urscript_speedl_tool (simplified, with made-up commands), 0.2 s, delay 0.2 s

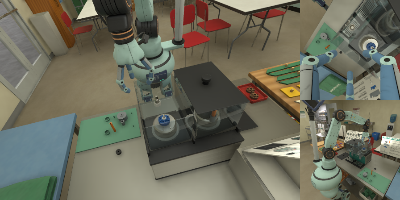R -96 310 408, 1 100 -1, 41 -1 -91, 73, tips 0 -44 147, 38 22 147, -38 22 147. Base. Camera 1418, -10 70 70, 99 15 0

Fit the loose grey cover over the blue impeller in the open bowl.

speedl(in_tool([-0.103, -0.209, 0.008, 0.00, 0.00, 0.00]), a=5)
rq_move(124)
set_thumb([0.000, 0.000, 0.000])
set_index([0.000, 0.000, 0.000])
set_middle([0.000, 0.000, 0.000])
set_base([0.000, 0.000, 0.00])
